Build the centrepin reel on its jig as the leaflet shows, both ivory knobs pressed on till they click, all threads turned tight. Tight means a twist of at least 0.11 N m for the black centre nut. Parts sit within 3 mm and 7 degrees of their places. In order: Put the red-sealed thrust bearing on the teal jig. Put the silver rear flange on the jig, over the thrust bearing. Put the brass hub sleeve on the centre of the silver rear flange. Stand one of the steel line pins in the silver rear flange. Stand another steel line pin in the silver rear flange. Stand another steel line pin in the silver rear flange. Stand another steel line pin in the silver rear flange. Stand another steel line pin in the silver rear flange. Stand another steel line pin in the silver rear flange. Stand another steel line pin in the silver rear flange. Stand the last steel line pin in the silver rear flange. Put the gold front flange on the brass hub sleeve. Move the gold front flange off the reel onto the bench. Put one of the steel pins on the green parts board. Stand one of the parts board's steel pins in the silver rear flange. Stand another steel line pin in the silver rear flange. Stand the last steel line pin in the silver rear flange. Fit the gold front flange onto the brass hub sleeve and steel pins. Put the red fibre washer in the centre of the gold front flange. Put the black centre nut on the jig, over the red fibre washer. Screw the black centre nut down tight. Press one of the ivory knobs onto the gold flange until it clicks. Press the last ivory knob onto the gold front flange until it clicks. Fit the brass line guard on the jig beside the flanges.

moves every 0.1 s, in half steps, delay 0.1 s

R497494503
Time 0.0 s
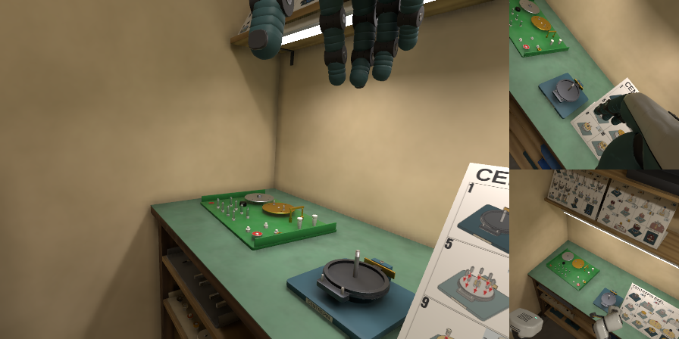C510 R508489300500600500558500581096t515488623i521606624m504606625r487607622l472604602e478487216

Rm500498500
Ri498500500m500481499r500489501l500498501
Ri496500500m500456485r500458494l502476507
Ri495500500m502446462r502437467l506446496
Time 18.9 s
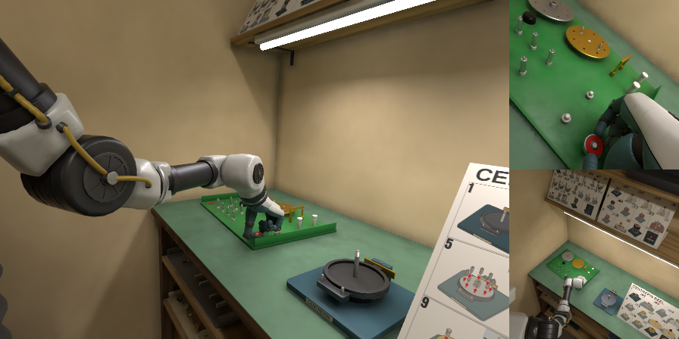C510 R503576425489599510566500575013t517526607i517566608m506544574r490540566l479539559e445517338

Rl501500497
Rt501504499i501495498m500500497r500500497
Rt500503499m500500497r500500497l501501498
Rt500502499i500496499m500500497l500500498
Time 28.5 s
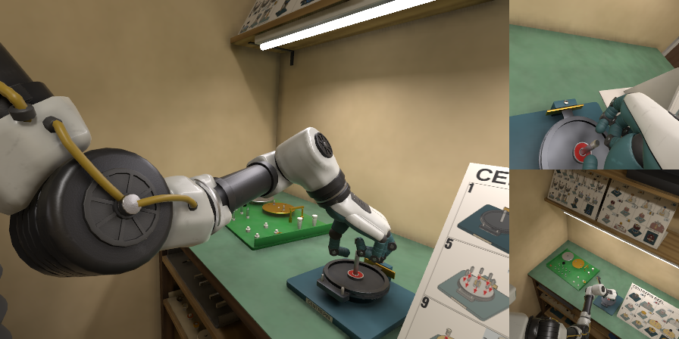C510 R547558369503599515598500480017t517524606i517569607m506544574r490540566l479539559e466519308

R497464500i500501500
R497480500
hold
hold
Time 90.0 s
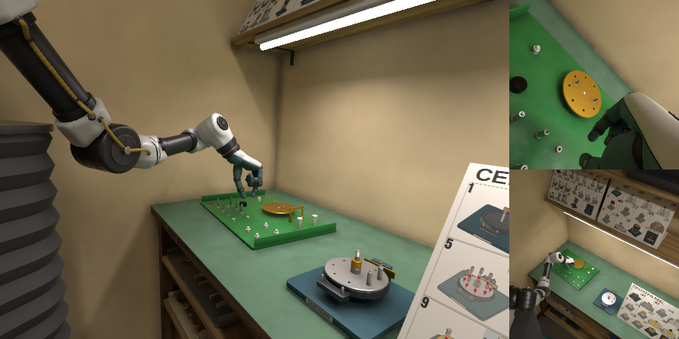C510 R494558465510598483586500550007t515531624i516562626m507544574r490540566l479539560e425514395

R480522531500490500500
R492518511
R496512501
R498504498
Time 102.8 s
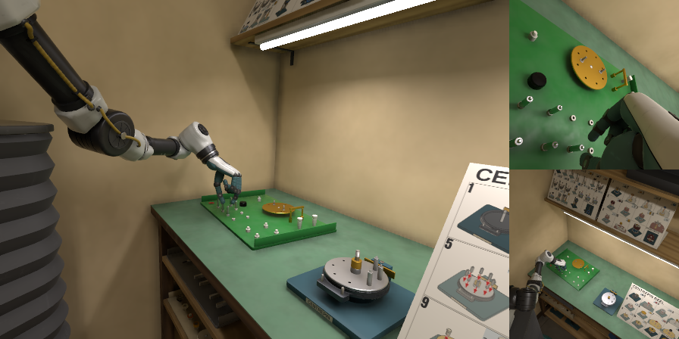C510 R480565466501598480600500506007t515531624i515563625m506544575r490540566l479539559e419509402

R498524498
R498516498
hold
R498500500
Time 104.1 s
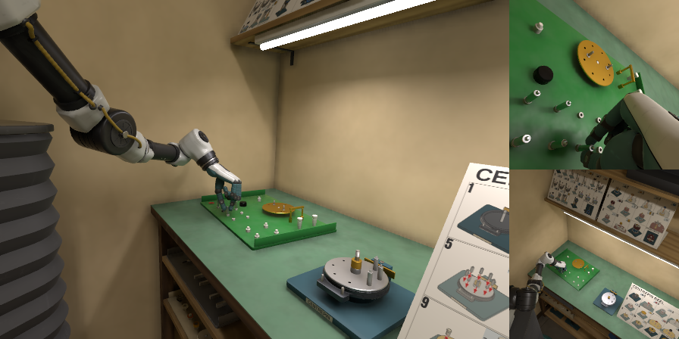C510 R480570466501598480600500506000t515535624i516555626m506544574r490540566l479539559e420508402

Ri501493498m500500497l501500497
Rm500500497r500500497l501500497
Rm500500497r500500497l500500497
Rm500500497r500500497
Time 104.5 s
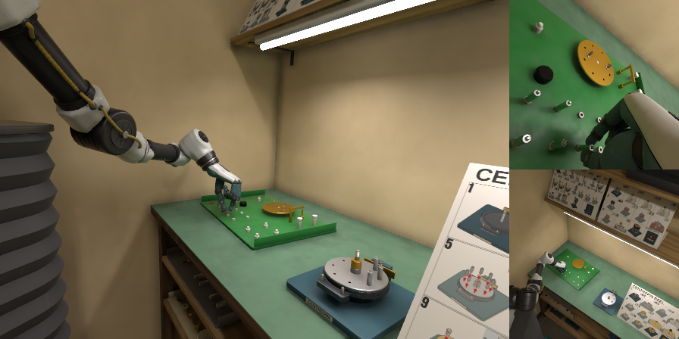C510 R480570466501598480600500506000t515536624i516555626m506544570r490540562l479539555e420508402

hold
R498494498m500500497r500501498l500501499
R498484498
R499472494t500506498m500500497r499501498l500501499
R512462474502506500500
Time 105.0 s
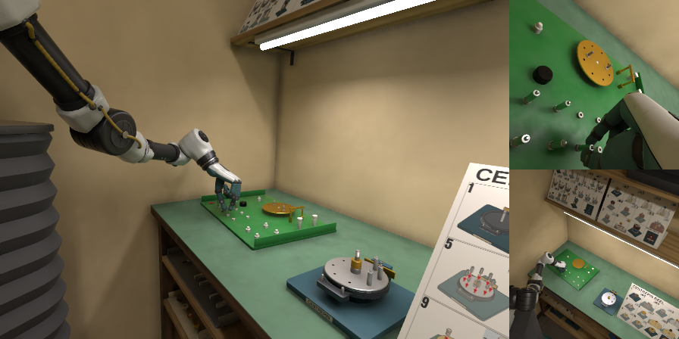C510 R480568466501598480600500506000t515536624i516555626m507544566r491541559l479540553e419509402

R529460447502514500500
R547468418502522500500r500501499l500501499
R554476403502528500500
R559484394500530500500
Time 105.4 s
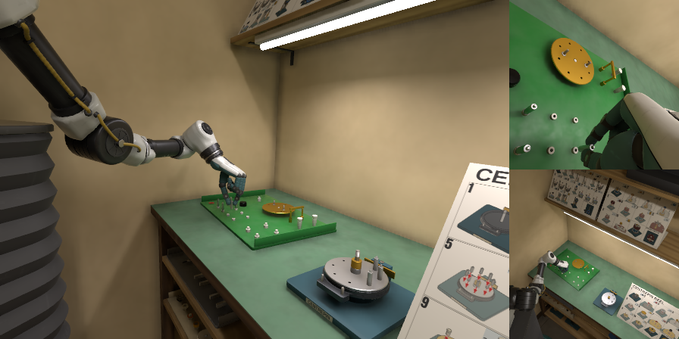C510 R487562455499598482600500496000t515536624i516555626m507544565r490541558l478541552e422515393

R560486396500530498500
R560486396500530498500
R558486397500530500500
R559486394500530500500
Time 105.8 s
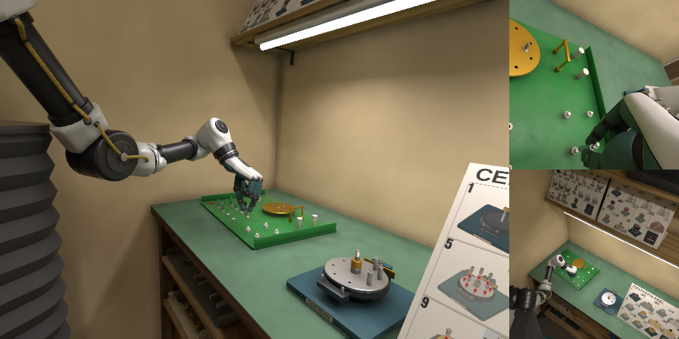C510 R499560434496598483597499475000t515536624i516555626m507544565r490542557l478541552e430520382

R559488394500530500500
R559486394500530500500
R560486396500530500500
R560486396500530500500
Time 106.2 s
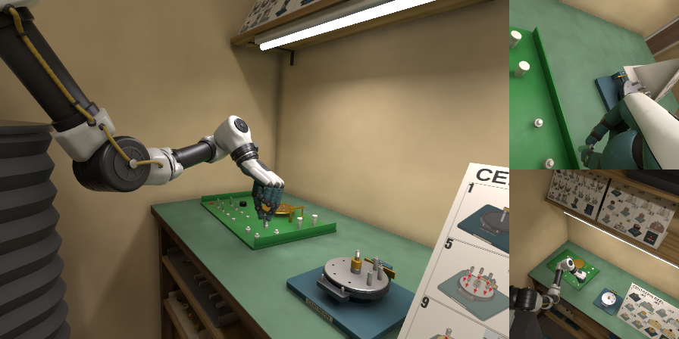C510 R511558414493599485590500456000t515536624i516555626m507544565r490542557l478541552e441521369

R558486397498530500500
R558486397498530500500
R559486394498530500500
R559486394498530500500
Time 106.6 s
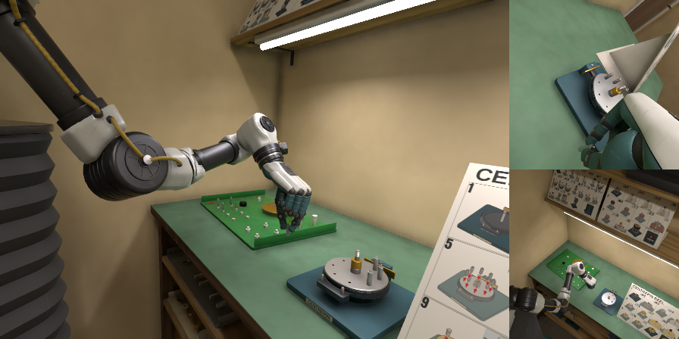C510 R522557394489598486579500439000t515536624i516555626m507544565r490542557l478541552e453518356

R559486394498530502500
R560486398498530502500
R558488400498528500500
R550494412498526500500
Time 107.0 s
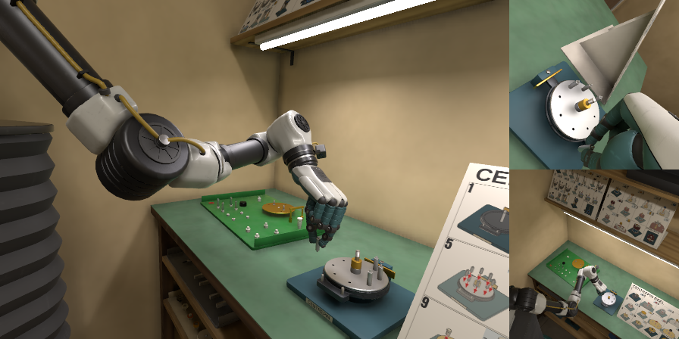C510 R534555374485598488565501424000t515536624i516555626m507544565r490542557l478541552e464511344

R540502427498520500500
R524510456498512500500
R509516480
R498514498500502500500
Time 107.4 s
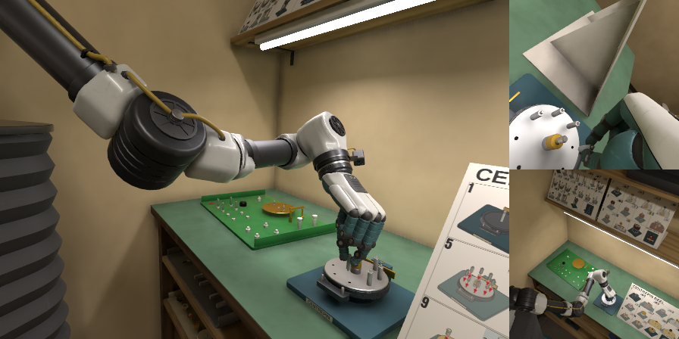C510 R542556361483598489556500417000t515536624i516555626m507544565r490542557l478541552e467507342

R496508501
hold
hold
hold
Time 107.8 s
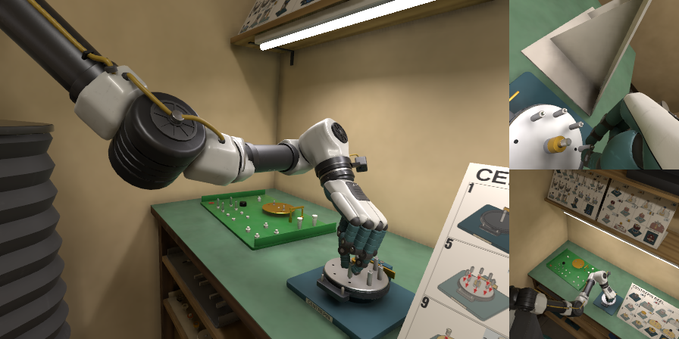C510 R541558361483598489555500417000t515536624i516555626m507544565r490542557l478541552e467507342

hold
R498498500
R498500500
R498502500
R496502501
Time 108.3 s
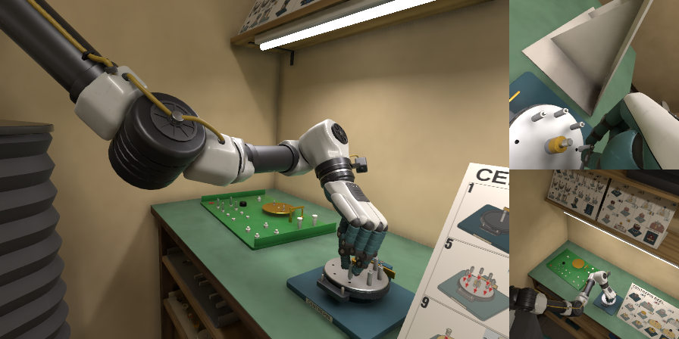C510 R542559361483598489555500417000t515536624i516555626m507544565r490542557l478541552e467508343

R496504501
R498506498
R498506498
R498506500
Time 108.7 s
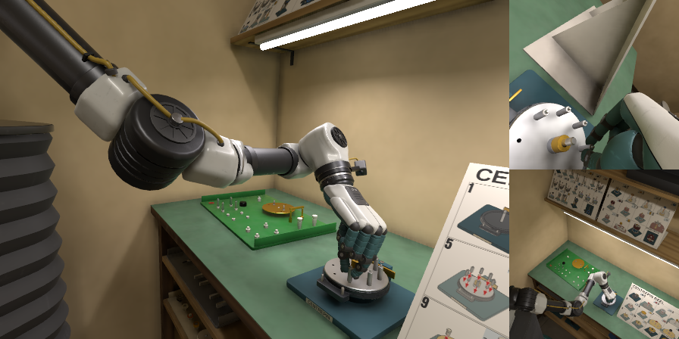C510 R542561361483598489555500417000t515536624i516555626m507544565r490542557l478541552e466508343

hold
hold
hold
Rt501503499i501497499
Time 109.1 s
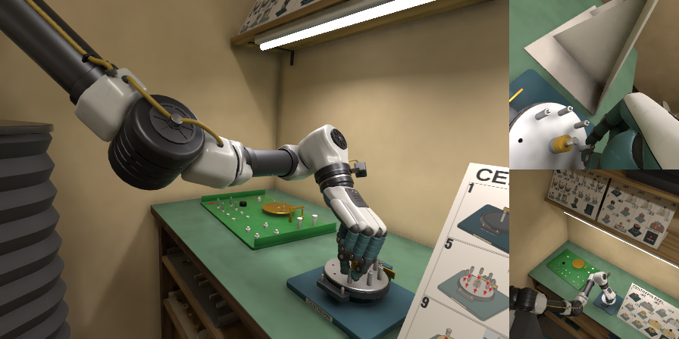C510 R542561361483598489555500417000t515536624i516555626m507544565r490542557l478541552e466508344

Rt499500500i500499500
Rt500498500i500502500
Rt500496500i499504500
Rt500496500i499504500
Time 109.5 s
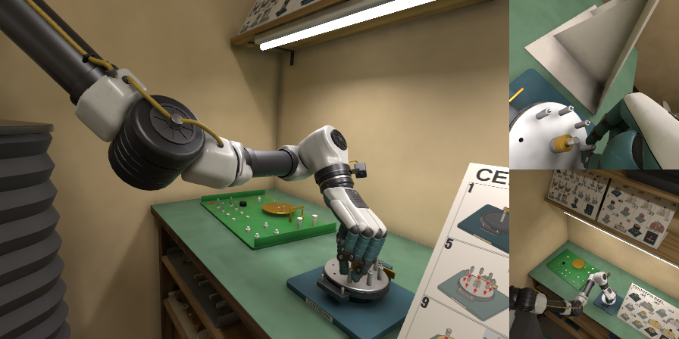C510 R542561361483598489555500417002t514534624i516557626m507544565r490542557l478541552e466508344

Rt500498500i499506500m500500501r500500501l500500501
Rm500498503r500500503l500499504
Ri500502499m500497504r500499504l500499503
Rm500498504r500500502l500500503
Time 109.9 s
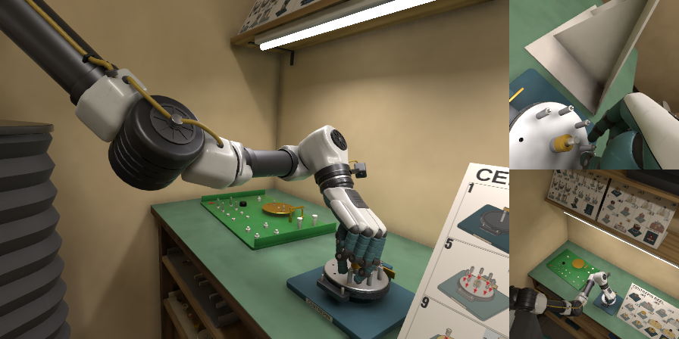C510 R542561361483598489555500417005t514532624i515562625m507542568r490541560l478540555e466508344

Rt501500500m500502505r500500502l500500502
Rm500502505r500500502
Rl501500502
Rr500500502
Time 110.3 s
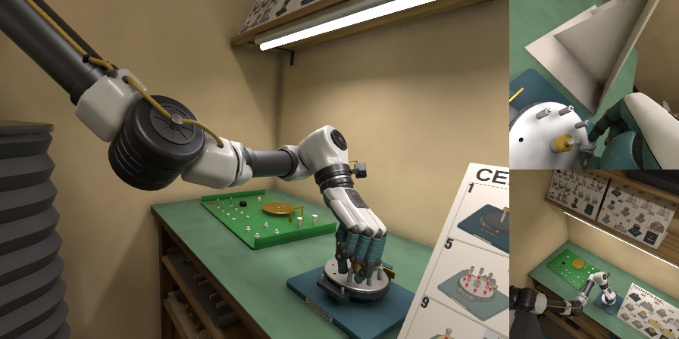C510 R542561361483598489555500417006t515532624i516562625m507543574r490541563l478540558e466508344

R498494498r500500502
R498484498r500500502l500499501
R496468503t500499500i500501500
R488446518502492498500r500499501
R479434535502484498500r500499501l501500501
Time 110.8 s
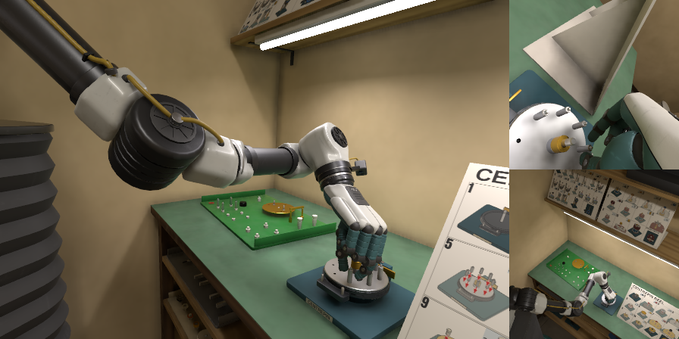C510 R541558362483598489556500417007t515531624i516562625m507543574r490541565l478539559e467507342

R466444560504472497500
R459466579504466499500
R455490592504462499500
R453500596504460499500
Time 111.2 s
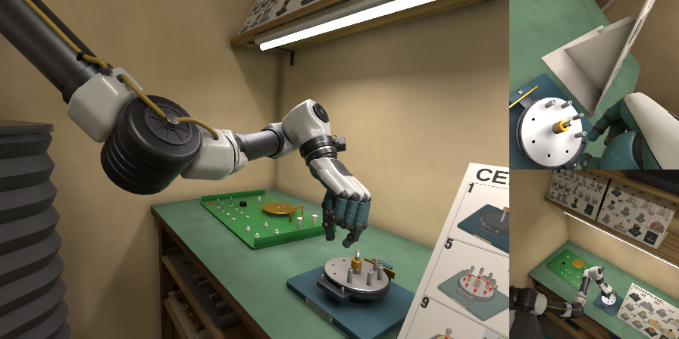C510 R535549373487599489570501429007t515531624i516563625m507543574r490540566l479539560e463511343

R453504596506458497500
R455504592506458497500
R455506590504460497500
R453506592502460498500
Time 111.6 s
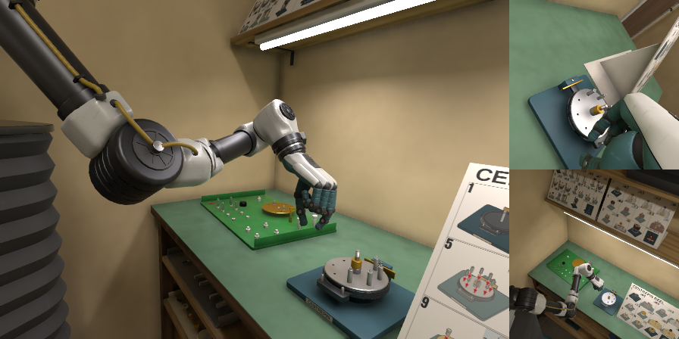C510 R527550392492599488587502451007t515531624i516563625m507543574r490540566l479539560e454518352

R453506594502458498500
R453504594502458498500
R455504592502460498500
R453504592502460498500
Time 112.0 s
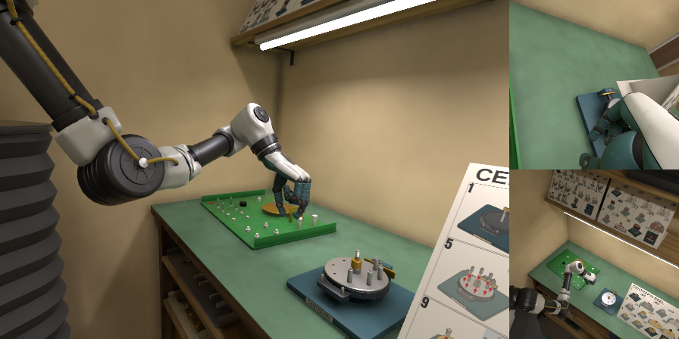C510 R519552410496599487597501477007t515531624i516563625m507543574r490540566l479539560e444522362

R453506592502460498500
R453506592502458498500
R455506590500460498500
R453504592500458498500
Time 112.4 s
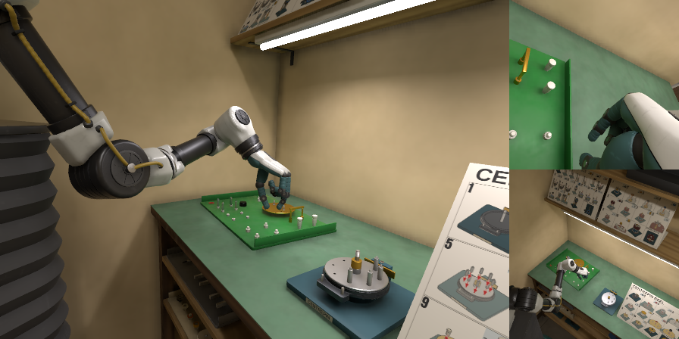C510 R510554428501599487600499504007t515531624i516563625m507543574r490540566l479539560e435523372

R455504592500460498500
R453504592500458498500
R455504592498460498500
R453504592498460498500
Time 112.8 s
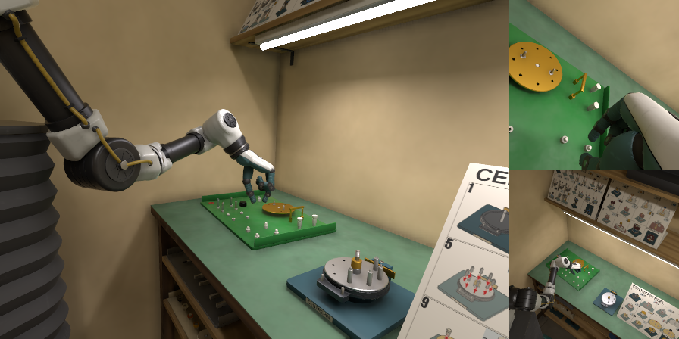C510 R502555446506599487595499532007t515531624i516563625m507543574r490540566l479539560e428521382

R453504592497460496500
R455504590497458496500
R455506590498458498500
R455508590496460499500
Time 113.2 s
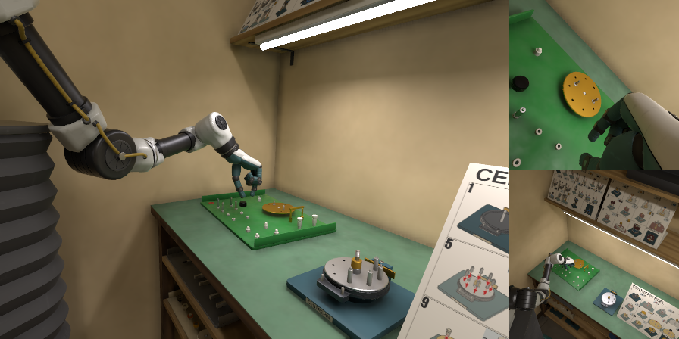C510 R493557464511598486582498557007t515531624i516563625m507543574r490540566l479539560e424516391

R458512583496464499500
R465514568498470498500
R478520542500482500500
R488520516500492500500
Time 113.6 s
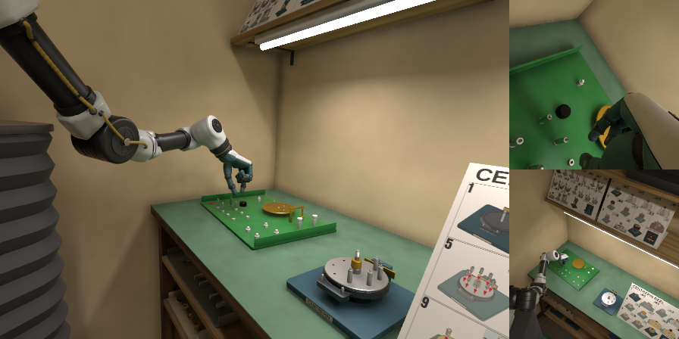C510 R486560480515598487567500574007t515531624i516563625m507543574r490540566l479539560e423510399

R496516503
R498508498
hold
hold
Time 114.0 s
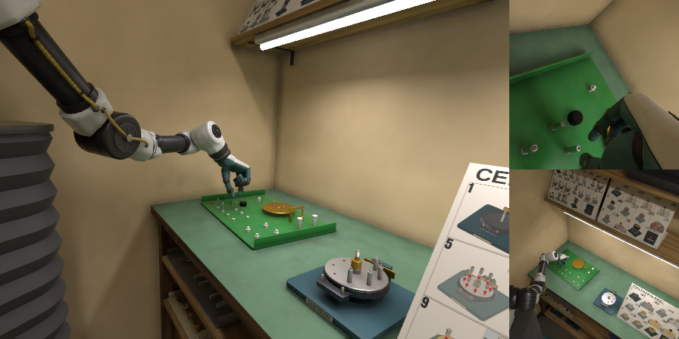C510 R486563481515598487566500575007t515531624i516563625m507543574r490540566l479539560e423510399

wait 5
R498496498
hold
hold
R498502498
R496510499
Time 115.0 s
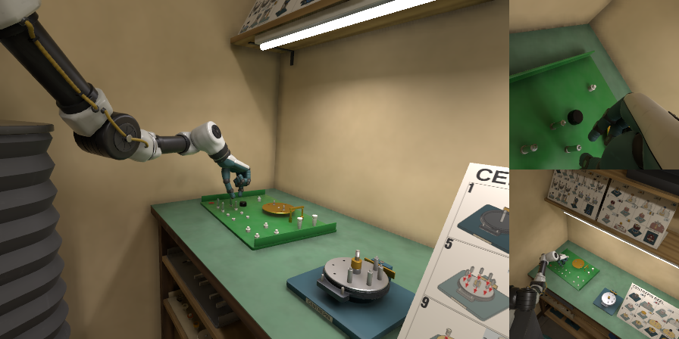C510 R486563480515598487566500575007t515531624i516563625m507543574r490540566l479539560e423510399

R496520499
R498524500
R498522500
R498516498
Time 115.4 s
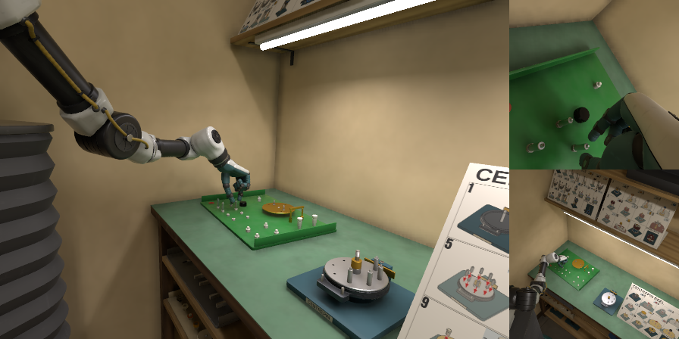C510 R486568481515598487566500575007t515531624i516563625m507543574r490540566l479539560e424510400

hold
R498500498
hold
Rt500504500i500497500
hold
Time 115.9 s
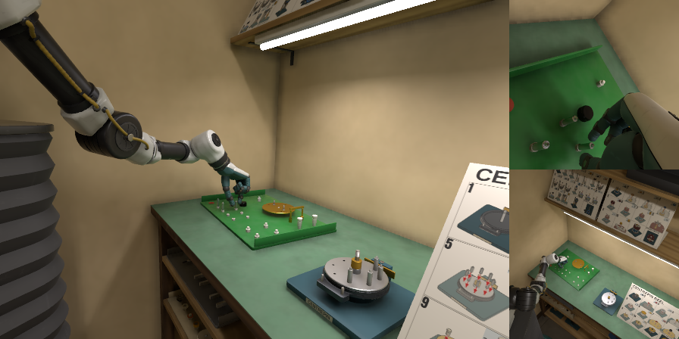C510 R486569480515598487566500575006t515532624i516562625m507543574r490540566l479539560e424510399

Ri500497500
Rt500503500i500497500
Rt500503500i500497500
Rt500503500i500496500
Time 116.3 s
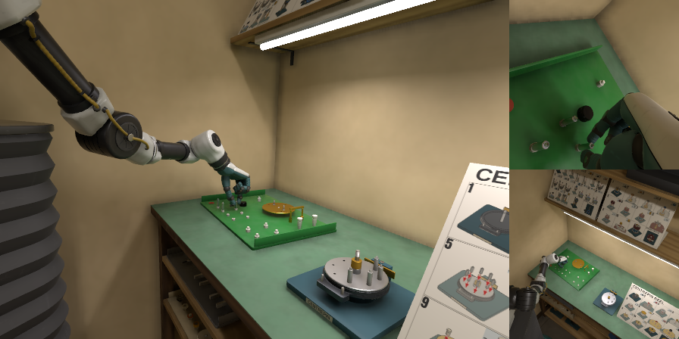C510 R486569480515598487566500575000t515536624i516558625m507543574r490540566l479539560e424510399

Rt500503500
Rt500501500i500499500
Rt501505498i501495498m500500499r500500498l500500499
Rt500506498i501494498m500500497r500500497l500500497
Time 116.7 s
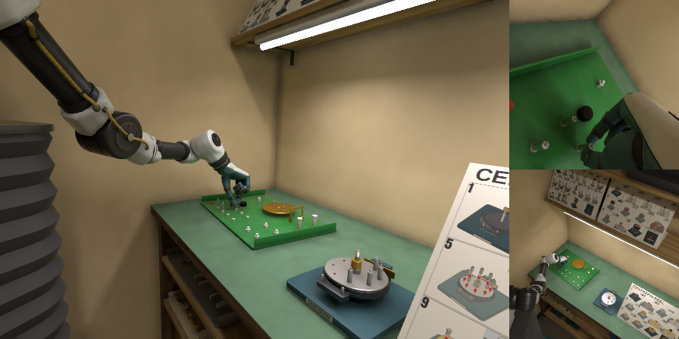C510 R486569480515598487566500575000t515537624i516557625m507544574r490540566l479539559e424510399

Rt500507498i501493498r500500497
Rm500500497r500500497l501500497
Rm500500497r500500497
Rt501506498m500500497r500500497l500500498
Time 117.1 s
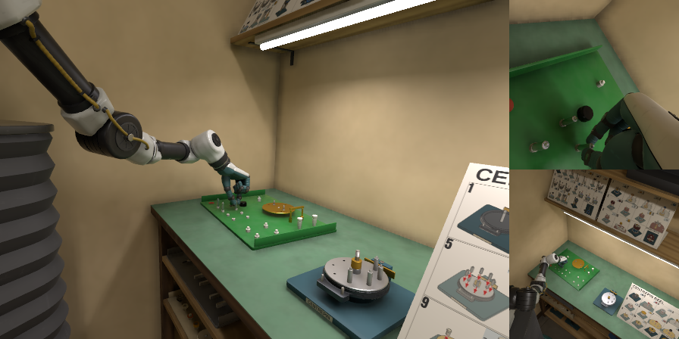C510 R486569480515598487566500575000t515538624i516556625m507544570r490540562l479540556e424510399

Rm500500497r500500497l500500498
hold
R498484498m500500497r500501498l500501498
R501472494
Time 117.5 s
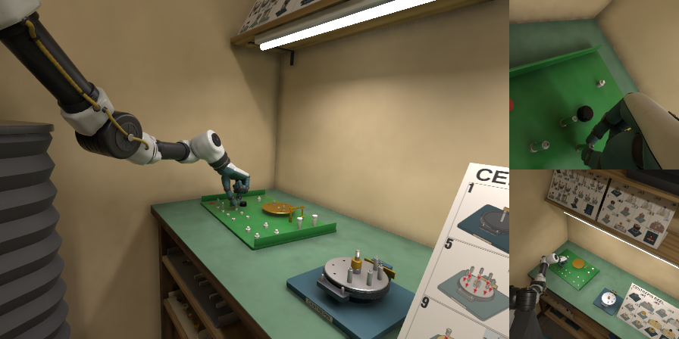C510 R486569480515598487566500575000t515538624i516556625m507544567r490540559l479540553e424510399

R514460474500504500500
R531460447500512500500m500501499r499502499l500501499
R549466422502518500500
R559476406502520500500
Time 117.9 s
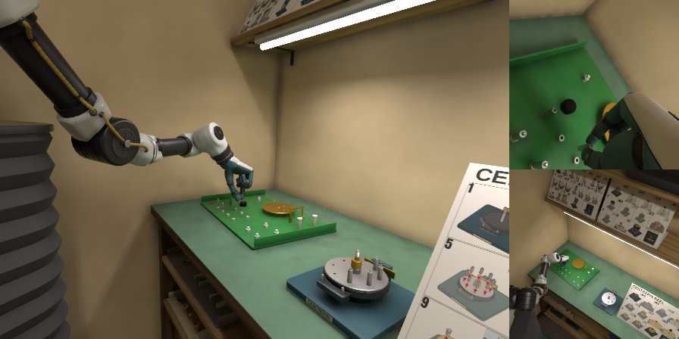C510 R491562472514598487571499570000t515538624i516556625m507545565r490542557l478541552e425515393

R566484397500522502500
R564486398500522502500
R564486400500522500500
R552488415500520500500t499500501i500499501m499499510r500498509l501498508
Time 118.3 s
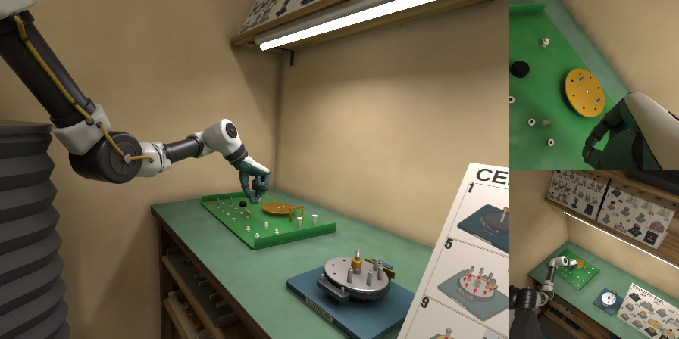C510 R504560452511598486580499560000t516541623i517553624m507545565r490542557l478541552e431521380

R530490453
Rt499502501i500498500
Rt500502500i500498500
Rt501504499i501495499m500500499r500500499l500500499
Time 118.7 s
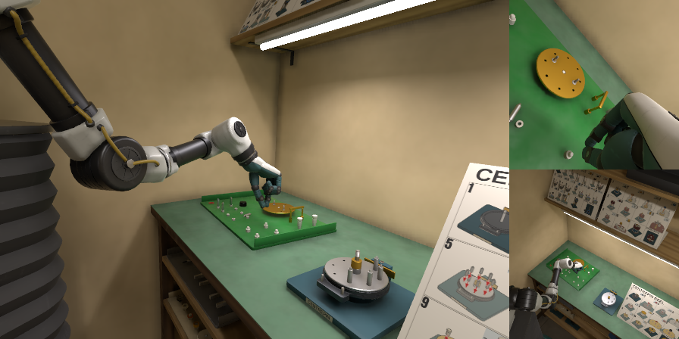C510 R508559446510598485583500555000t515540625i516553626m506544574r490540566l479539560e434521377

Rt501508497i502491497m500500497r500500497l500500497
Rt501507498
Rt500504499i500496499m500500498l501500498
Rt500496501i499507502
Rt500477503i498525503m500500501l501500500
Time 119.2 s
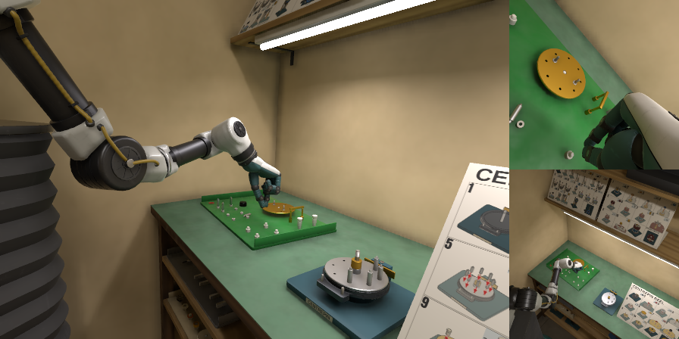C510 R508559446510598485583500555000t515540624i517552626m506544571r490540563l479539557e434521377

Rt499465502i497544500m500500502r500500502l500500501
Rt501462499i499544496m500500503l500500502
Rt501471497r500500502
Rt501481496i501514496r500500502l500500502
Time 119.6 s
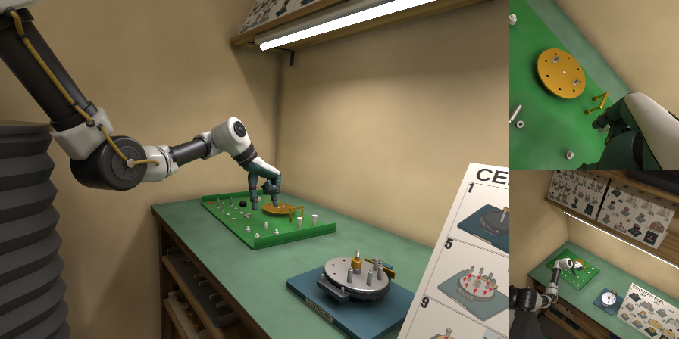C510 R508559446510598485583500555052t515503626i515596626m506544574r490540565l479539558e434521377

Rt500490498
hold
Rt500498499
Rt500507501i500495500
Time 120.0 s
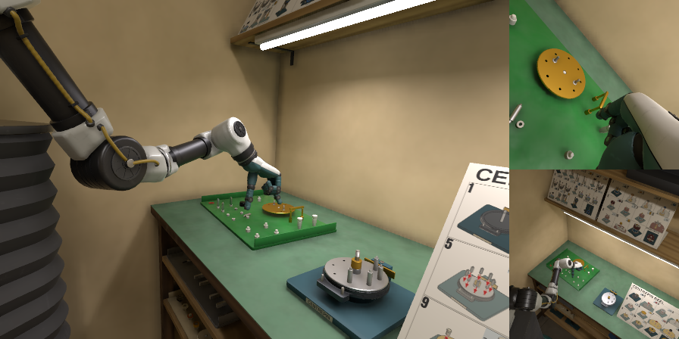C510 R508559446510598485583500555069t515489623i515601625m506544574r490540566l479539560e434521377

R496498501502504500500t500515500i500489500
R493498505504510499500t500516497
R488502512508518499500t500513492i500495497
R485504518512526498500t500513484i499491487
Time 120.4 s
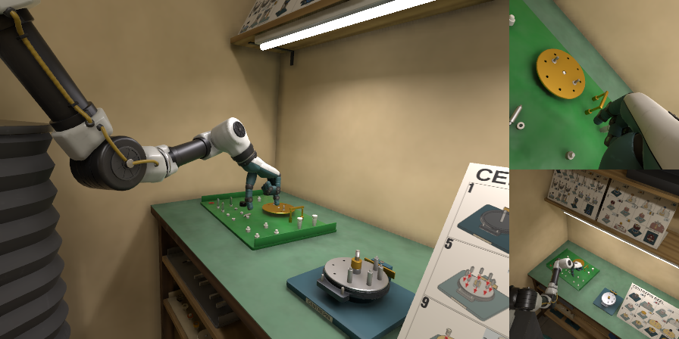C510 R507560447510599486586499552047t516505622i515590625m506544574r490540566l479539560e433521378

R481506523514532498500t500511486i500488482
R479506525516536498500t500511491i501490486
R479508525516536498500t501510497i502491494
R477510526516538500500t501512499i501490499
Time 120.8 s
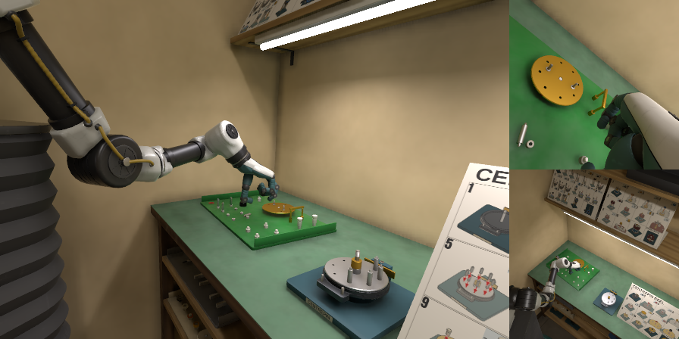C510 R504562452509599494595494532025t516520607i516576608m506544574r490540566l479539560e429520383

R480508527514538502500t501508500i501489500
R480508527514538502500i501495500
R480506527514538502500t500498500i500499499
R477508526515538504500t500495499i501496499m500500499r500500498l500500499
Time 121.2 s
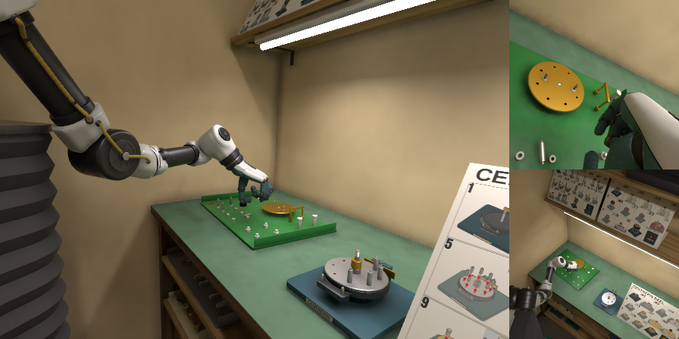C510 R501564458507600502600493506010t517530607i518566608m506544574r490540566l479539560e427517389

R479508525515538504500t500499500i500498500m501500500r500500499l501500500
R479512525515538506500t500500499i500499500m500500501
R481516523515536506500t500504499i500498499m500500499r500500499l500500499
R483518521513530504500t500501500i500499500m499500500r500500501l500499500
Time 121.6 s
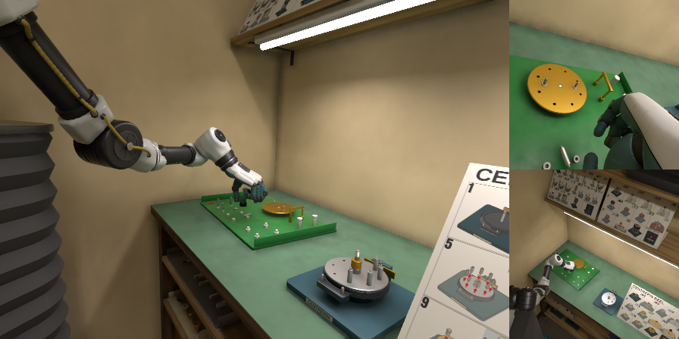C510 R497567463505599510598497480011t517527606i518564607m506544574r490540565l479539559e426512396

R488520514508520503500t500502500i500497500m500500499r500500499l500500499
R493520507t500500501i500500501m500500501r500500501l500500501
R496516501t500503499i500498499m500500499r500500499l500500499
R498508498t501501500i500501500m500500501r500500501l500500501
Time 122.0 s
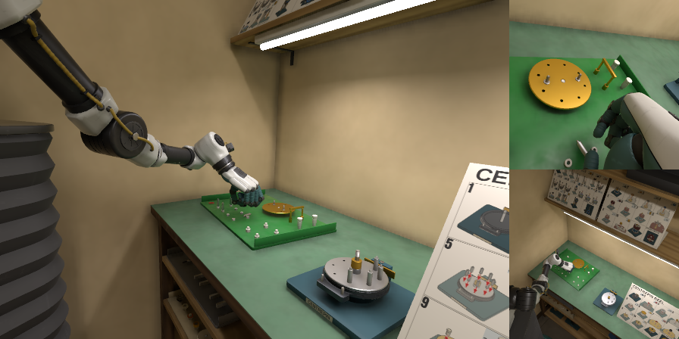C510 R495571466505599514595500469008t517529606i518562608m506543574r490540565l478539559e427509399

R498500498500500500500
Rt500499501
hold
R498496500
hold
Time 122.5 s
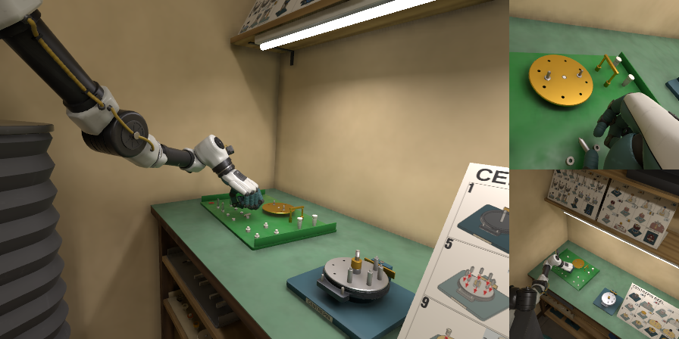C510 R495572466505599514595500469008t517530606i518563608m506543574r490540566l478539560e427509399

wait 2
R498498498500502500500
R498504498500504500500
R498508498500504500500
R498510498
R498510498
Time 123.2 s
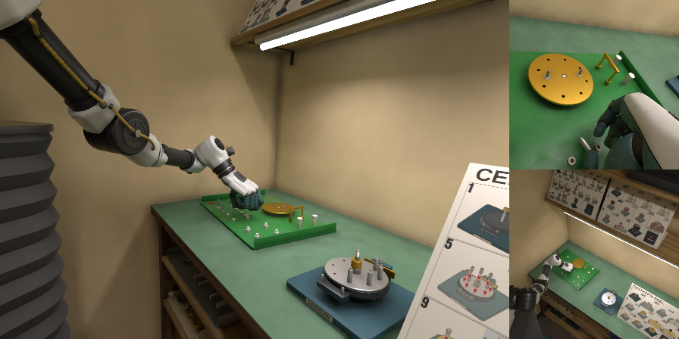C510 R495574466505599514594500467008t517530606i518563608m506543574r490540566l478539560e428508400

R498508500
R498508500
R498506500
R498506498
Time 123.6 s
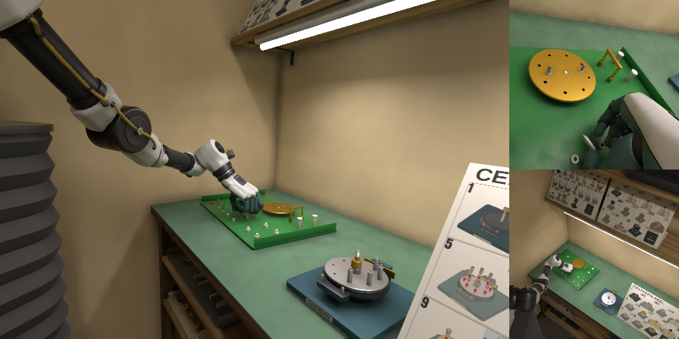C510 R495576466505599514594500467008t517530606i518563608m506543574r490540566l478539560e428507401

R498504498
R498504498
R498504498
R498504498
